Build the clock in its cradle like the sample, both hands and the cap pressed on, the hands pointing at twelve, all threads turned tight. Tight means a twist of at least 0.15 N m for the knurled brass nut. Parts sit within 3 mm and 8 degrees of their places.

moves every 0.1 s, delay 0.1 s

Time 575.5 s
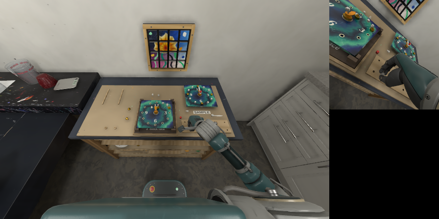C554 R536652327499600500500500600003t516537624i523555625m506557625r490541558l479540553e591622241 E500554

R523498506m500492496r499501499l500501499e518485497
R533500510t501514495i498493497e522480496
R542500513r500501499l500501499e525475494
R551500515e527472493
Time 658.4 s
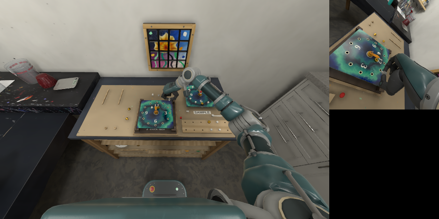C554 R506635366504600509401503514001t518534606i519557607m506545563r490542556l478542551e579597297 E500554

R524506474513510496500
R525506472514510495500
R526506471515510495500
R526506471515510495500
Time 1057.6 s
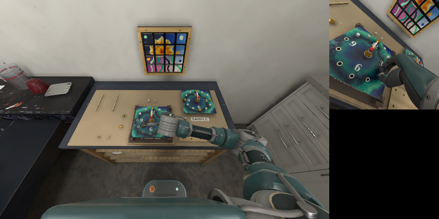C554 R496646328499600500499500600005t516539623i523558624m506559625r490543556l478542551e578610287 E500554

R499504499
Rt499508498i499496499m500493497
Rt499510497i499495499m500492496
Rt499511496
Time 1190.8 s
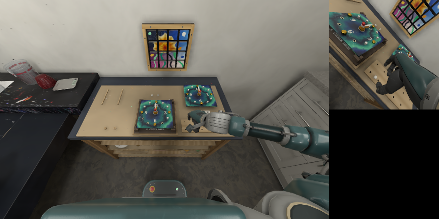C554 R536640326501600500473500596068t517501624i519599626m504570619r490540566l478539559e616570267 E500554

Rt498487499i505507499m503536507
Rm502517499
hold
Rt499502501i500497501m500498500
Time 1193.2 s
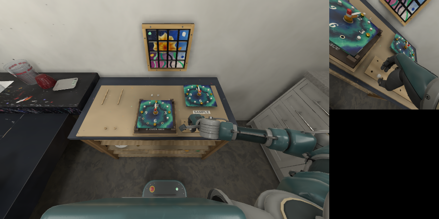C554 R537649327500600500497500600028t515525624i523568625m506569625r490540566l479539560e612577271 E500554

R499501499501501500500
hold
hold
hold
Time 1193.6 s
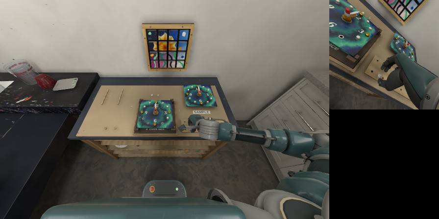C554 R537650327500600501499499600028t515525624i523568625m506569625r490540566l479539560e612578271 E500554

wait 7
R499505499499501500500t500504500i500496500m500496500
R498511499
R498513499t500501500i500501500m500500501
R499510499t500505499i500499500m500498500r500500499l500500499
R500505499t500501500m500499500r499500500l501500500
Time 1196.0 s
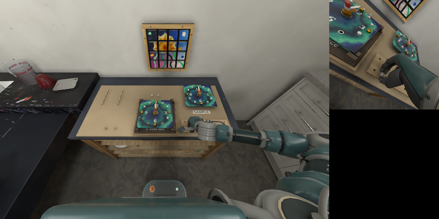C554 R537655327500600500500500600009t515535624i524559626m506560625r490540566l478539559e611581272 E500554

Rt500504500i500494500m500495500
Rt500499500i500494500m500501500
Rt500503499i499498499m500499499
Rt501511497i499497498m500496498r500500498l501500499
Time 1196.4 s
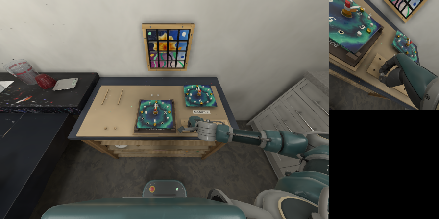C554 R537655327500600500500500600007t515534625i524554626m506558625r490540566l478539559e611581272 E500554

Rt501515496i499497498m500494498r500500497l501500497
Rt501513496i499495498r500500497
Ri498494498m499493497r500500497l501500497
R499499499i498493498m499492497r500500497
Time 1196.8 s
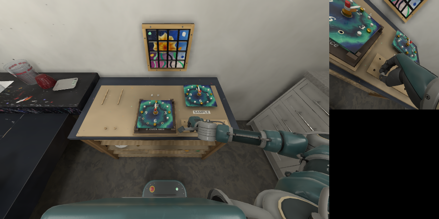C554 R537655327500600500500500600004t516538624i524555625m506558626r490540562l479539556e611581272 E500554

R499497499r500500497l501501498
R499494499t501512496r500500497l500500498
R499490499l500500498
R497488500t501513495i499494497r500501497l500500498e501493502
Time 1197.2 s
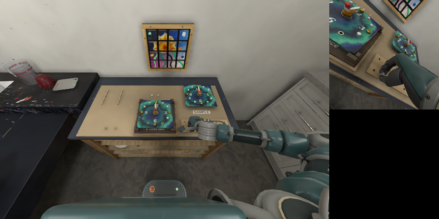C554 R537654327500600500500500600003t515538624i523555626m506558626r490540559l479539554e611580272 E500554

R490488502500502500500m500492496l500501498e496497510
R481490503500503500500
R470489505500505499500t501513495r499501499l500501499
R461486507500506500500t501514495i498494498l500501499
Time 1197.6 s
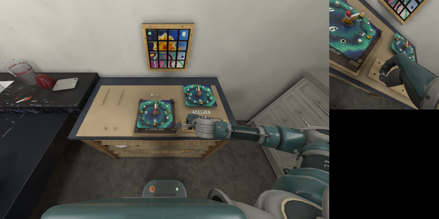C554 R530648328500600500504500600003t516538624i524554625m506557625r490541557l479540552e607581279 E500554

R451483510500508500500t501515495i498493498m500491496r500502499
R444483512500509500500l500501500e449517547
R437488513500510499500e438517549
R435495514500511499500t501516494e431518543
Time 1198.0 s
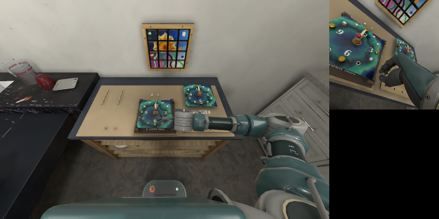C554 R508642333500600500516500599003t515538624i523554625m507557625r490543556l478542551e587589297 E500554

R434499514500511500500e428518534
R434500513500511500500e427515526
R437500512500510500500e430511519
R442501511501510500500e435507512
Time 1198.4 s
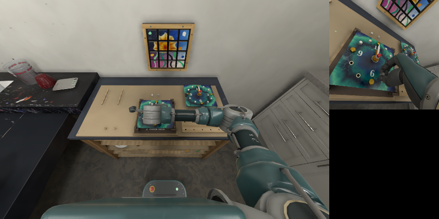C554 R482642339500600499532501595003t516538624i524554625m507557625r490543556l478542551e558595308 E500554

R452503509501508500500e445505506
R461504507501506500500e456503502
R472505505500505500500e468502500
R481504504
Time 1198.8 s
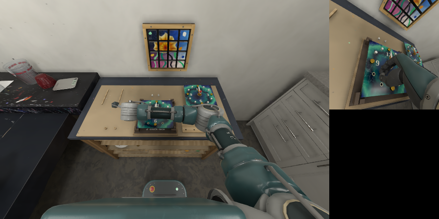C554 R466644342501600499541500591003t516538624i524554625m507557625r490543556l478542551e539596310 E500554

R490502501
R497500500
hold
hold
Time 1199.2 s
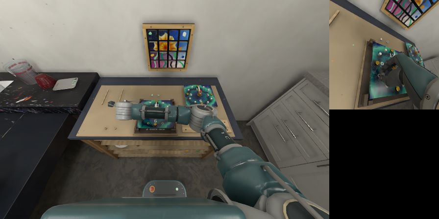C554 R463644343501600499542500591003t516538624i524554625m507557625r490543556l478542551e536597310 E500554

hold
R500501499
R500502499
R500503499m499490495
R499503499
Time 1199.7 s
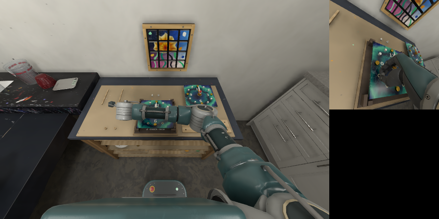C554 R463645343501600499542500591003t516538624i524554625m507557625r490543556l478542551e536597310 E500554

R499504499
R499504499
R500504499
R500503499
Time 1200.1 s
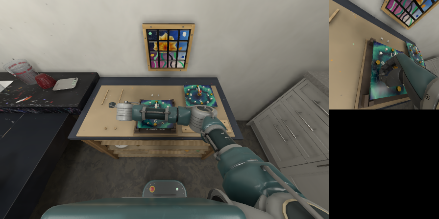C554 R463646343501600499542500591003t516538624i524554625m506557625r490543556l478542551e536597309 E500554

R500503499500501500500
hold
hold
hold
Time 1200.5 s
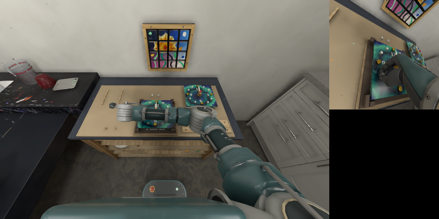C554 R463647343500600499542501591003t516538624i524554625m506557625r490543556l478542551e536598309 E500554

hold
hold
R501499499
hold
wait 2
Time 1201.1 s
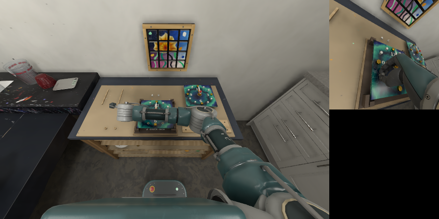C554 R464647343500600499542501591003t516538624i524554625m506557625r490543556l478542551e536598309 E500554

R500500500t500508498i499497499m500495498
Rt501500500i500499500m500499500
R500501499t500499500i500501500m500501500
Rt500499500i500502500m500502500
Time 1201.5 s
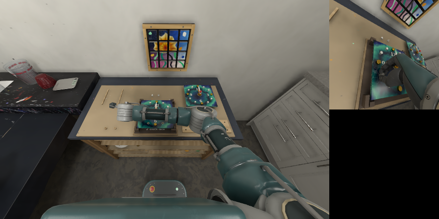C554 R464647343500600499542501591004t516536625i524555626m506558626r490543556l478542551e536598309 E500554

Rt500499500i500503500m500502500
Rt500498500i500503500m500503500
Rt499492499i500511499m500509499r500500503l501498502
R500499499t499492500i500510500r500499504l501498503
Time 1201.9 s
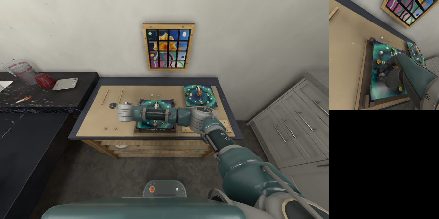C554 R464648343500600499542501591009t516534625i524557626m506560626r490543556l478542551e536598309 E500554

R500496499m500504500r500498507l500498506
R499492499
R499489499r499501503
R499487499r500500502l501500502
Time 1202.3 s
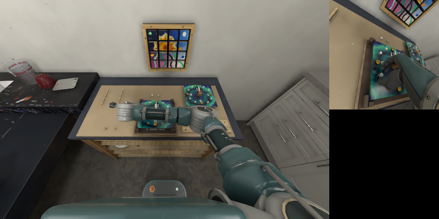C554 R464646343500600499542500591025t515527625i524567626m506567625r490541563l478539557e536598309 E500554

R500489499r500500502
R499493499l501500502
R499497499r500499501l500500501
R499498499r500499501
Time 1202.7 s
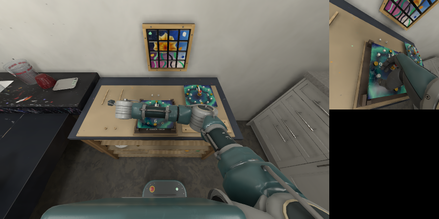C554 R463642343500600499542501591026t515526625i524567626m506567625r490541565l479539559e536596310 E500554

hold
hold
hold
Rt500496500i499506501m500496498
Rt500485502i498518503m499484486
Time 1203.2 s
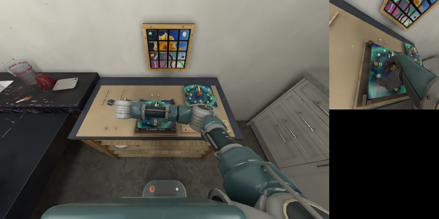C554 R464642343500600499542501591026t515526625i524567626m506567625r490540566l479539560e536596310 E500554

Rt500472501i497528501m499479469
Rt500469498i495529497m500483459
Rt501477496i494519495m501493467
Ri495509497m501498485
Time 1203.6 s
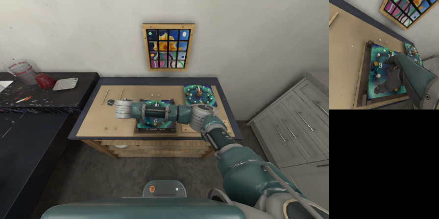C554 R464642343500600499542501591061t515495625i519600626m506543586r490540566l479539560e536596310 E500554

Rt500495499m500500494
Ri499503499m500501497
hold
Rm500500499 B507498500
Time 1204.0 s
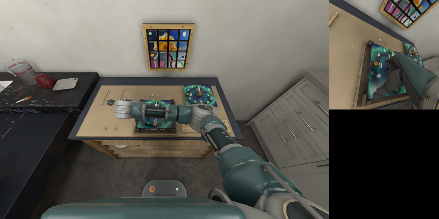C554 R464642343500600499542501591072t515487623i515605624m506544575r490540566l479539560e536596310 E500554

B518496500
B530493500
R501502503500500500500 B539491500
B544489500
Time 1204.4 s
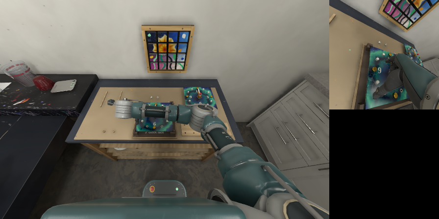C554 R464642343501600499542500591072t515488623i515605624m506543574r490540566l479539560e536596309 E500554

B544489499
B538490499
B529493500
B516496500
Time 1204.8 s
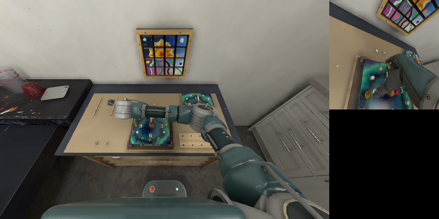C554 R463642342500600499542501591072t515488623i515605624m506543574r490540566l479539560e536596309 E500554

hold
hold
hold
hold
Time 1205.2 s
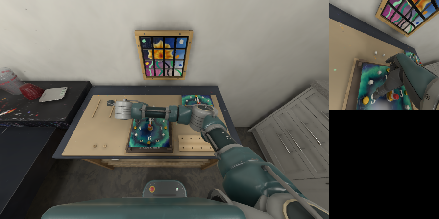C554 R464642342500600500542500591072t515488623i515605624m506543574r490540566l479539560e536596310 E500554

hold
hold
hold
hold
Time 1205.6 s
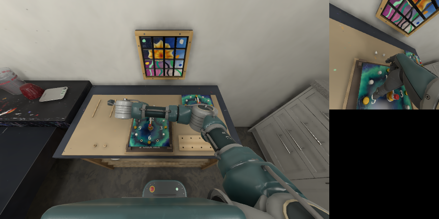C554 R464642343500600499542500591072t515488623i515605624m506543574r490540566l479539560e536596310 E500554

R501499502500497500500t500504502i500498501
R503498505500493500500t500510502i499493502
R504498509500490500500t500512501i500489501
R505497510500488500500t500511499i500488500
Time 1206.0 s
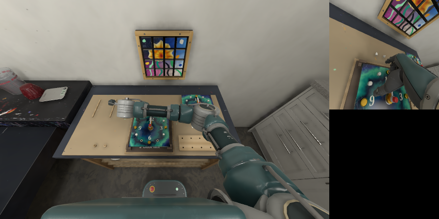C554 R465642345501600499535500594058t515497625i515598626m506543574r490540566l479539560e539595311 E500554

R505497511501486500500t500510495i500489495
R506496512501485500500t500510488i500489487
R506496513500484500500t501511484i501488484
R506496514500484501500t501509487i501490488
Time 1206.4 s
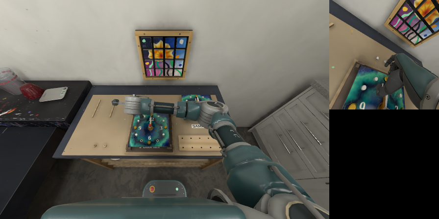C554 R467640350501600500514500599034t516512613i516580613m506543574r490540566l479539560e546592312 E500554

R506497514500484501500t501511493i501490495e520490502
R506497514501484500500t501511498i501491499e519489502
R506496513501484500500t500503499i500498499e518489502
R506497513500484500500t499498500i500498500
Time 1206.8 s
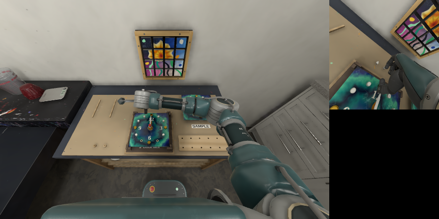C554 R469640356501600500494500600018t517523607i517570608m506543574r490540566l479539560e552589312 E500554

R506498513500484500500t500499500i500498500
R506500514500484501500t500502500
R506503514501484501500t501504500i500499500
R506507513500484500500t500503499i500496499m500500499r500500499
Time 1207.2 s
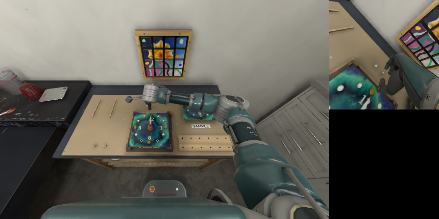C554 R472639362500600500471500596018t516523606i517568608m506543574r490540566l479539560e559585312 E500554

R505510513500484500500t500501500i500500499m501500500r499500500
R505511513500485500500t500501499i500498499m501500500r499500500
R506515513500485500500t501501500i500502500m500500501
R506517512500485501500i500501501e503499499
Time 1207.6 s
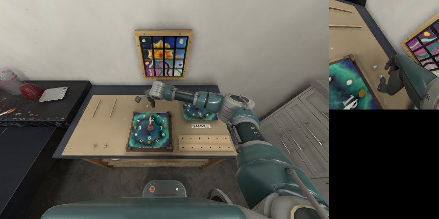C554 R474643367501600500451501587014t517525606i517567607m507543574r489540566l479539560e562585312 E500554

R505520512501486501500t500500501r501500500e500501499
R504521511501488500500e496503500
R503521508500490500500e495505500
R502517506500492500500e495506499
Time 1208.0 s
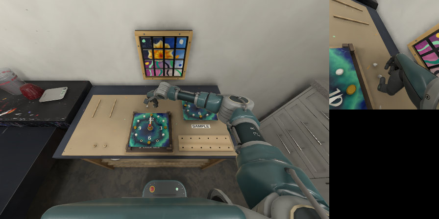C554 R477652373500600500435500576014t517526607i517568608m506543575r490540566l479539560e562585311 E500554

R502512504501494500500e496504500
R501509503501496500500e496502500
hold
R500501500500499500500
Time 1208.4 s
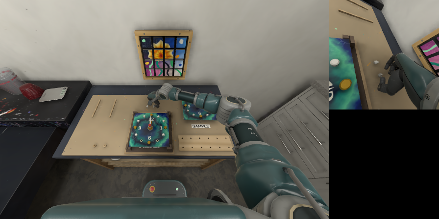C554 R478657375500600500429500571014t517526607i517568608m506543575r490540566l479539560e561587311 E500554

hold
hold
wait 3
R498500498
hold
